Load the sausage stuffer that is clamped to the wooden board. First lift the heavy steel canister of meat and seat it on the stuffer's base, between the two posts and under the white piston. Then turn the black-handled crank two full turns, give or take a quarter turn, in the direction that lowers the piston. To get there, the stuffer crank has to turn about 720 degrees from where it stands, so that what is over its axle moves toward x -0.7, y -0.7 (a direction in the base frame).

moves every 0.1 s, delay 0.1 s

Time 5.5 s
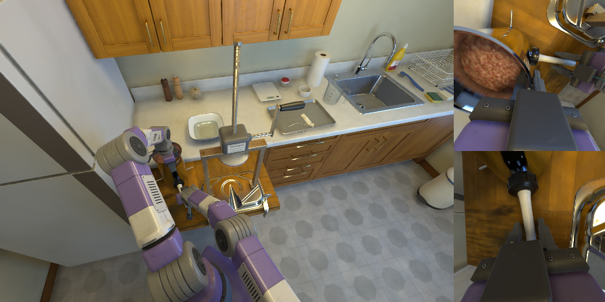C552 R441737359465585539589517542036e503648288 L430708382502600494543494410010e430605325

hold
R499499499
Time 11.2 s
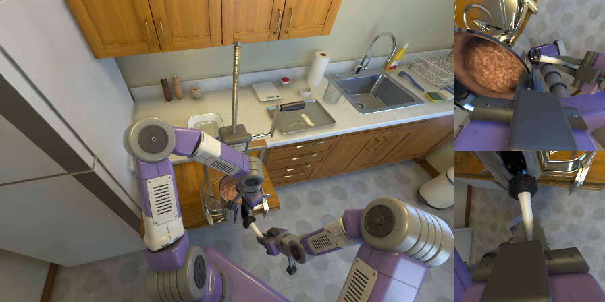C552 R530715303460584536584517552018e572593275 L517686325503600497553495415008e455584319

R475514522506517502500 L493515515505516502500
R475511522506514502500 L490512514505513502500
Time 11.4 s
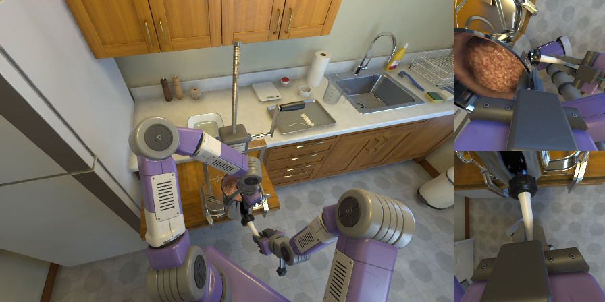C552 R527720306465584542590517541018e563597281 L516691329503600497541496409008e455587323

R477508522506512501500 L490508512505511502500
R481504519505509501500 L492504509505508502500
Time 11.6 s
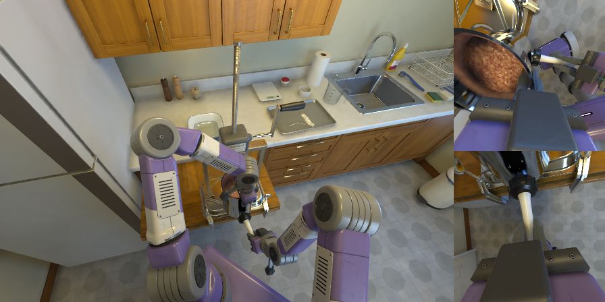C552 R522724309470583546593516531018e556602286 L514695332502600497531497405008e454590325

R486500516505507501500 L495501505504506502500
R492497513 L498498501504503502500
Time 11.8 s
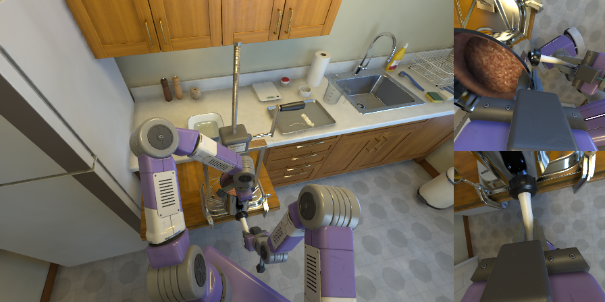C552 R518727312473583549595516525018e550605289 L512698335502600498525498403008e453592326

R496494510505502501500 L501495498
L502494496504500501500
